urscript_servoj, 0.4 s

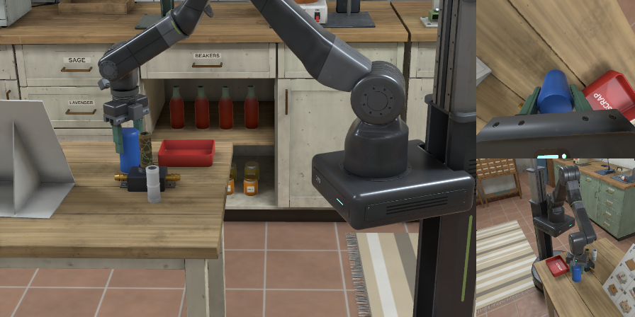R joints 28 57 65 1 58 -151, 583 -333 66, 0 0 -100, -84 -54 0, 54. Torso joints 471. Camera 853 1530 798, -26 -88 -38, -96 29 -2
servoj([0.4859, 0.9982, 1.1314, 0.0148, 1.0089, -2.6301])
rq_move(130)
set_torso([0.471])

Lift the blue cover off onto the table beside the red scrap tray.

servoj([0.4873, 1.0034, 1.1284, 0.0150, 1.0067, -2.6316])
rq_move(75)
